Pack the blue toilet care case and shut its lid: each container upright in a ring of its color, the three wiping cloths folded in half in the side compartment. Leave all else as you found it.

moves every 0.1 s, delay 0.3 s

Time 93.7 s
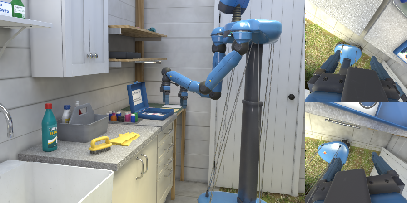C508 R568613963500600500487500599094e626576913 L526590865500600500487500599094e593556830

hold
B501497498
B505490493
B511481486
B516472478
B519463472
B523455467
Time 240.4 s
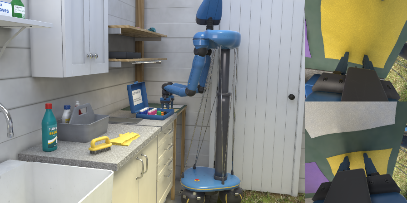C508 R544635999498600493596500472045e623581999 L533635999502600507596500473044e585578983

hold
R500500500 L500501500
R500501500 L500502500
R500502500 L500503500
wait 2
R500502500
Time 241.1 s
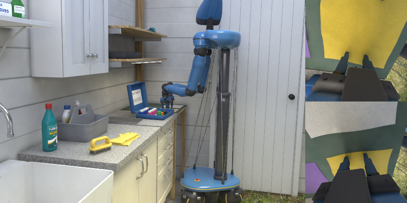C508 R544635999498600493596500473045e622581999 L533635999502600507596500473044e585578983

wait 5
R500502500499500500492 L500502500500500500492
hold
L500503500
L500503500501500500504
hold
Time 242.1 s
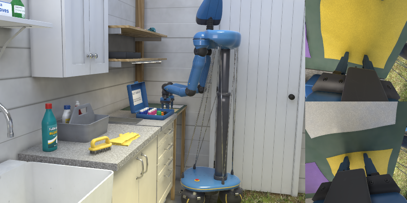C508 R544635999498600492596500473044e622581999 L533635999502600507596500473044e585578983

R500503500
R500503500500500500493 L500503500500500500493
hold
R500502500 L500503500500500500492
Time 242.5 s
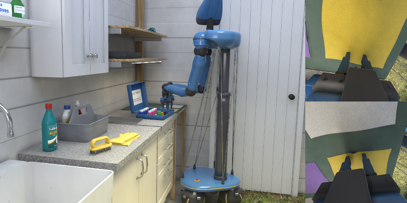C508 R544635999498600492596500473037e622581999 L533635999502600508596500473037e585578983

L500504500
hold
hold
R499503500500500500492 L499503500500500500492
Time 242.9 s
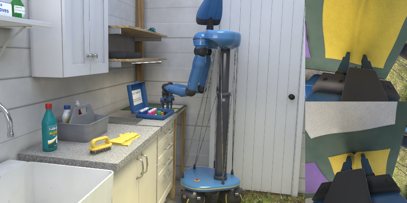C508 R544635999498600493596500473030e623581999 L533635999502600508596500473030e585578983

hold
hold
R499502500
R499500500 L499500500
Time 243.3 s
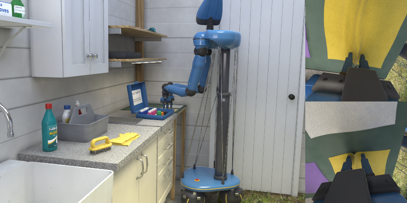C508 R544635999498600493596500473030e623581999 L533635999502600507596500473022e585578983

hold
hold
hold
hold
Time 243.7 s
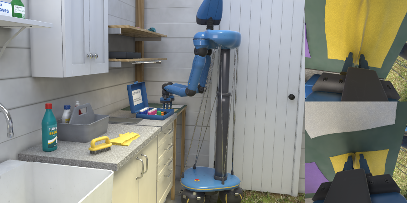C508 R544635999498600493596500473022e623582999 L533635999502600507596500473022e585579983

R500501500 L500501500
L500502500
R500502500 L500503500
hold
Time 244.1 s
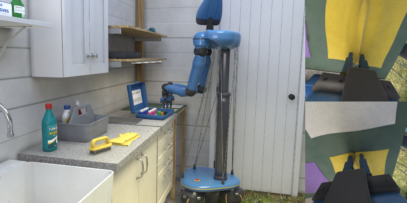C508 R544635999498600493596500473022e623581999 L533635999502600508596500473022e585579983

hold
R499503500
R499503500500500500490 L500503500500500500490
R500502500500500500490 L500503501500500500490
R500502500500500500490 L500503501500500500490
R499502500500500500490
R499503500500500500494 L499503500500500500494
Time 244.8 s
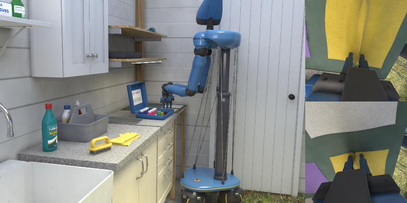C508 R544635999498600493596500472020e623581999 L533635999501600507596501473021e585578983

R499503500499500500494 L499503500500500499494
R500502500499500500495
L499502500
R501503500
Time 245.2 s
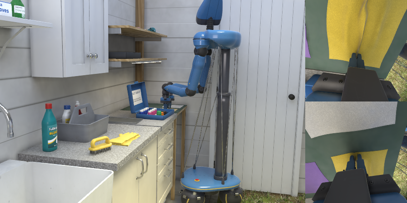C508 R543635999497600493596501472004e622581999 L533635999502600507596500473004e585578984

L499503500500500501495
hold
R500503500500500499500
hold
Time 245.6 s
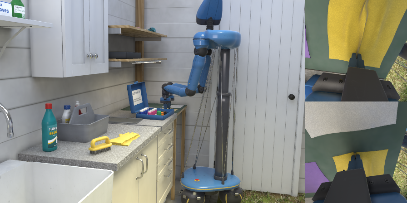C508 R543635999497600493596501472003e623581999 L533635999502600507596500473002e585578983

hold
hold
L499502500
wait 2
L499503500
R501502500
hold
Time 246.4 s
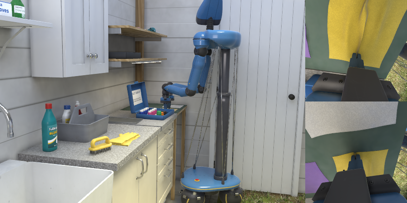C508 R543635999497600493596501472003e622581999 L533635999502600507596500473002e585578983

R500503500
L499502500
hold
hold
L499503500
hold
hold
hold
hold
hold
L499502500
hold
R501502500 L499503500
hold
R500503500
hold
L499502500
hold
L499503500
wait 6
L499502500
hold
L499503500
R500502500
hold
hold
R500499500 L498500500
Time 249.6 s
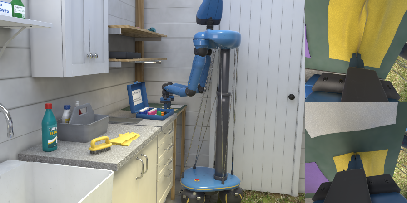C508 R543635999498600493596500472003e622581999 L533635999502600507596500473002e585578983

R500496501 L498496500
R499491501 L498491500
R499487500500500501500 L499487500
R499483500 L499484500500500501500
R499481500501500501500 L499481500
R497479501501500502500 L498479501501500502500
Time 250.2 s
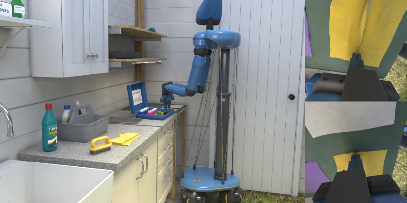C508 R543632999498600493596500472003e622581999 L532632999502600507596500473002e585578984

R497479501500500503500 L497478501501500503500
R498479501501500503500 L498479500501500503500
R499479500501500504500 L498479500501500504500
R499481500501500504500 L499481500501500504500
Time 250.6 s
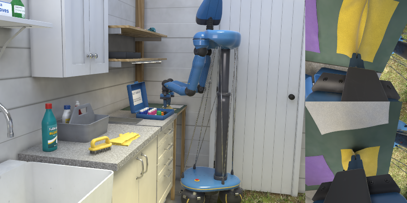C508 R542622999494600494596504472003e621581999 L532622999498600509596504473002e585578984

R499484501501500503500 L499484501501500503500
R499488500501500503500 L499488500500500503500
R498492500 L499492500500500503500
R499496500500500501500 L500496500
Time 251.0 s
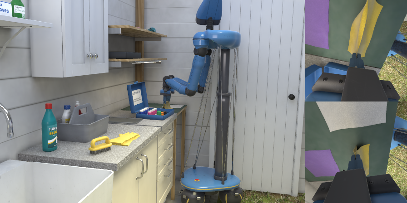C508 R542615999489599495596509473003e622581999 L531615999493599510596509473002e585578984

hold
hold
L500500500
hold
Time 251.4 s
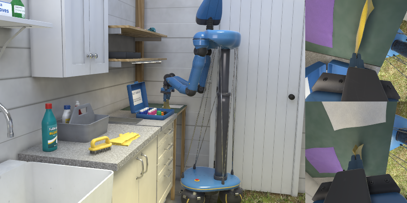C508 R541611999486599496595512473003e622581999 L531612999490599511596512473002e586578984

hold
hold
hold
hold
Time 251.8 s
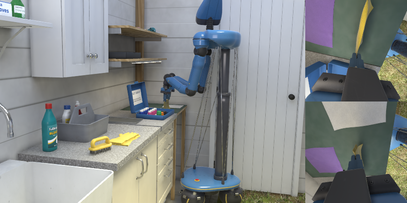C508 R541611999486599496595512473003e622581999 L531612999490599511596512473002e586578984

hold
hold
hold
hold
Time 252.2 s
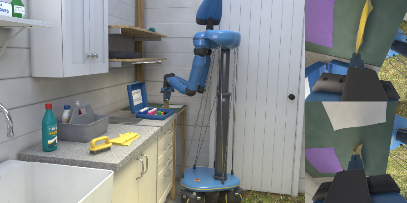C508 R541612999486599496595512473003e622581999 L531612999490599511596512473002e586578984

hold
hold
hold
hold
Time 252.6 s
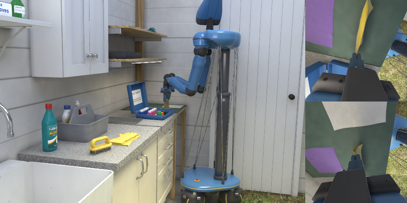C508 R541612999486599496595512473003e622581999 L531612999490599511596512473002e586578984

R496499499501496500500 L501500498500497500500
R492499497501492500500 L502500495501493500500
R490500495501490500500 L503500492502490500500
R488500493501488500500 L503500491501488500500
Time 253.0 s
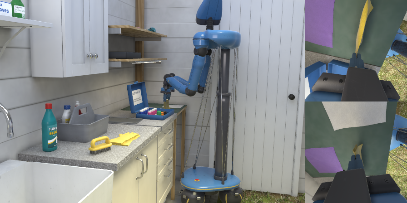C508 R541612999486599496596512473003e621581999 L531612999490599511596512474002e586579984

R486500492502487500500 L504500490501487500500
R486500491502486500500 L505500490502486499500
R485500489501486500500 L505500490502486500500
R486501488501486500500 L504501490502486500500
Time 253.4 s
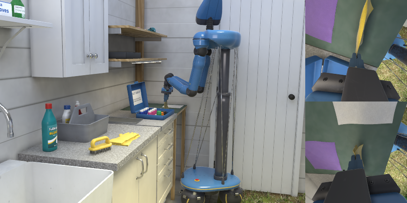C508 R536611999487599496599512490003e616581999 L532612999489599511599512490002e589580980

R486500488502486501500 L505501490502486500500
R486500487502486501500 L505500490502485500500
R486500486502486500500 L505501490502486500500
R487501485502486500500 L505501490501486501500
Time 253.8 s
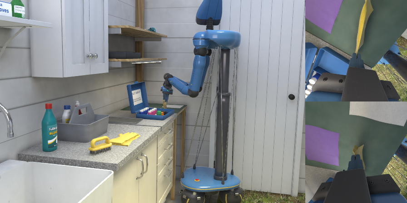C508 R529612999489599496599512512003e610580999 L534612999487598511599512512002e592581976

R487501484501486501500 L505501490501486501500
R488501484501486501500 L505501491502486501500
R488500483502486501500 L506501491502485500500
R488500482502485501500 L506500492502485501500
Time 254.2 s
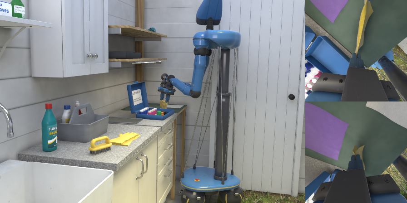C508 R523612999489599496594512533003e605578999 L536612999483598510593512533002e596581972

R488500480502485501500 L506501492502485501500
R489501479502485501500 L506502492502485501500
R489502478502484501500 L506502492502484501500
R490502477502484501500 L506501492502484501500
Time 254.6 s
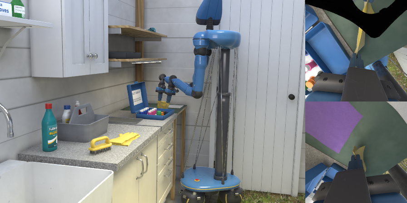C508 R517613999489599496583512554003e600577999 L538613999480597510583512554002e599582968

R490501477502485501500 L505501492502485501500
R491501476501485501500 L504502492503485501500
R492502476502486501500 L503503491503486501500
R492502475502487501500 L502503490502487501500
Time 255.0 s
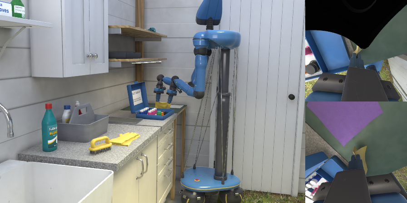C508 R512614999489599497568510573003e595575999 L541613999476597507568511573002e603582964

R492503475502488502500 L501502489502488501500
R492503475502489502500 L499503487502489501500
R492504474502490502500 L498505485502491502500
R491505473502492502500 L497506483502492502500
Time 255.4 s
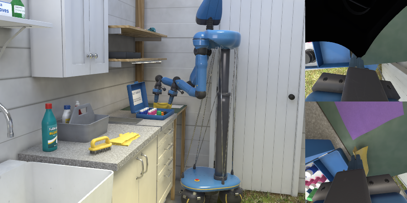C508 R508615999488599497551508586003e591573999 L542615999473596506550509586002e606582960

R491508472502493502500 L495507481502492502500
R491509471502493502500 L494509480502493501500
R492509474502495502500 L494510480502495501500
R492509477502498502500 L494510479502498501500
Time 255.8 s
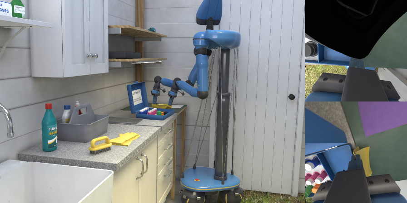C508 R504617999486599499538506592003e587570999 L540617999470595505538507592002e610581956

R493509479 L494509480
R494508481501500502500 L495508481501500501500
R494508482 L495508482
R495509483501500501500 L495509483501500500500
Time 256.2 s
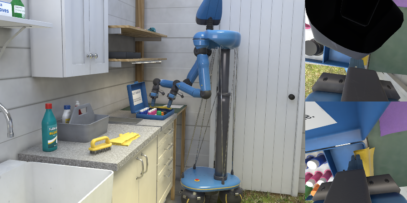C508 R500621999484599501532504595003e583566999 L537622999469595507532504595002e616580953

R495508485501500500500 L495509485
R496509486501500500500 L496509486501499500500
R496508487501500500500 L496508487
R496508489501500500500 L497508488501500500500
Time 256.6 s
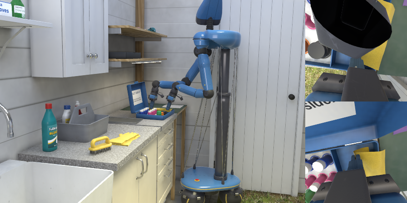C508 R498626999483598503532503595003e579562999 L534626999469595508532503595002e621579954

R497507491501500500500 L498507490
R498506492 L498506492
R498505493 L498505494501500500500
R498505496501500500500 L499505495
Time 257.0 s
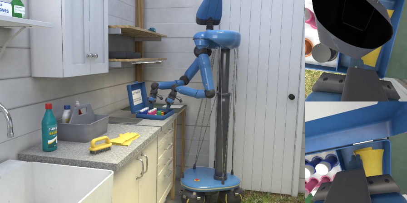C508 R496630999483598505532500595003e575557999 L532630994469595510532501595002e623579955

R499502498
hold
hold
hold
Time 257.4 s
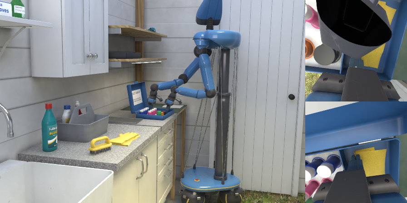C508 R495632999483598506532499595003e573554999 L532632992469594511532500595002e624578956

hold
R499495500 L500495500
R499489499 L500489499500500499500
R499484499 L500485498
R499482498499499501500 L499481498
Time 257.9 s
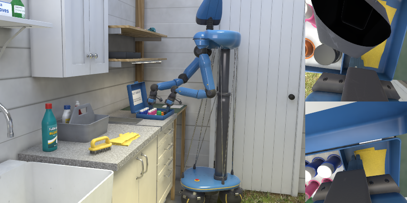C508 R495631999483598506532500595003e573555999 L532631992469594511532500595002e624578956

R499480497 L499480497
R498479496500500500500 L499479496
R498478494 L499478494
R497478492 L498478492499499499500
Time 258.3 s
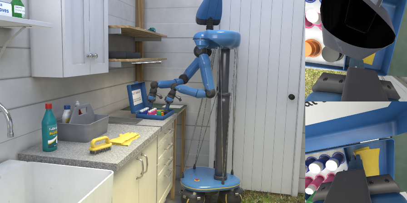C508 R495623999482598505531501595003e575556999 L531623991470595511532500595002e623579957

R497480492500500499500 L498481492
R498484493 L498485494500500499500
R499492497 L499493498
R500499502 L501500502
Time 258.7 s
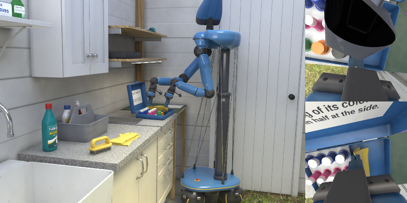C508 R494614999483598505531500595003e573554999 L530614988470595510532500595002e621579959

R502505507500500499500 L503505507
R503508510 L504507510499500499500
R503509512499500500500 L504508511
R504509512499500500500 L504509512499500499500
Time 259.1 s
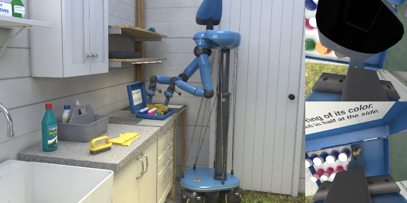C508 R494613999484599505532500595003e573554999 L531613988471595510532500595002e621580959

R504510513498500500500 L505510513499500499500
R504510514498500500500 L505510514498500500500
R504511514498500500500 L505510514498500500500
R504511514497500500500 L505510514498500499500
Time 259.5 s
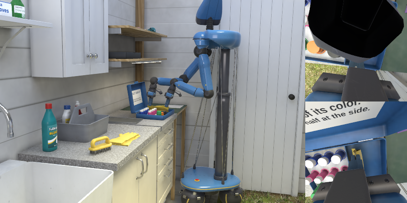C508 R496618999485599503532502595003e576558999 L533618995472596508532502595002e620580957

R504511514497500500500 L504511513497500499500
R504511513498500500500 L504511513497500500500
R504512513498500500500 L504511512498500500500
R503512512497500500500 L504511512498499500500
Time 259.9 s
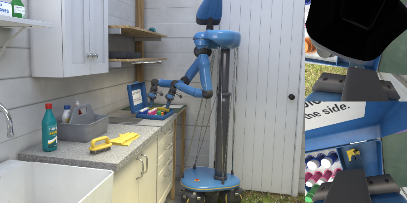C508 R498622999485599499531506595003e579563999 L534622999472596504532505595002e617580955

R503511511497500500500 L504511511498499500500
R503510509498500500500 L504510509498500500500
R503509508498500500500 L503509507498500499500
R502508507498500500500 L503508507498500499500
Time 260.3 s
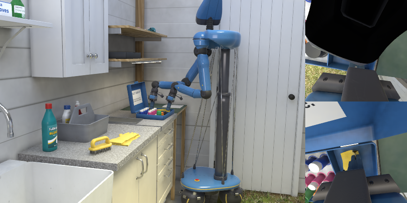C508 R499627999485599495532509594003e582566999 L536627999472596500531509595002e614580955

R501507505 L502507505
R501506503499500500500 L501505503499500500500
R500503502 L501503501
hold
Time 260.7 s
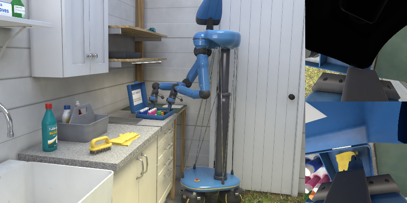C508 R500631999486599493532512594003e584567999 L537631999473596497531511594002e612581956

hold
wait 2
L499500500
hold
L500501499
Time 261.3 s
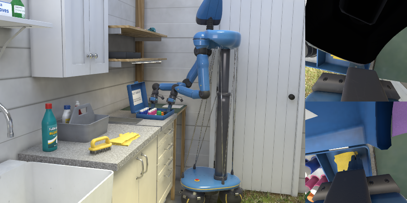C508 R501632999486599492532513594003e584568999 L538631999473596497531512594002e612581956

hold
hold
L500500500
R500500500
hold
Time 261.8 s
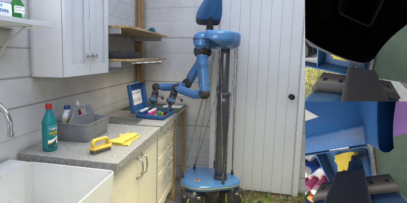C508 R500632999486599492532513594003e584568999 L537631999473596497531512594002e611581956

hold
L500500500
hold
hold
hold
R500500500500500500511 L500500500500500500512
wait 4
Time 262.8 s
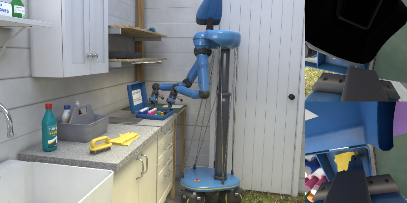C508 R500632999486599492532512594003e584568999 L537631999473596497532512594002e611581956

hold
hold
R501498501 L501500501
R501497503 L502500502
R501496505 L502498503
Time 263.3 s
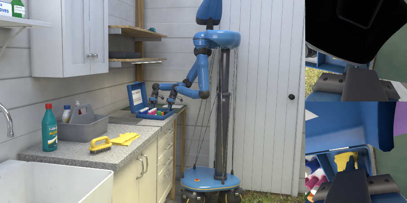C508 R500632999486599492532512594014e584568999 L537631999473596497531512594014e611581956

R502496505 L502496504
R502494505 L502494504
R502491504 L501491504
R501484503 L501485504
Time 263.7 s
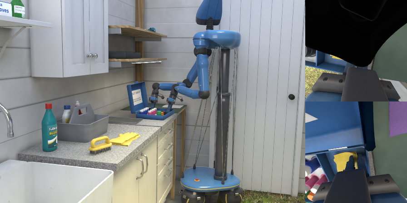C508 R501630999485599492532513594014e585568999 L538630999473596497531512594014e611581956

R502478504 L502478505
R502475506 L502474506
R502474507 L502474507
R502478507 L502478507
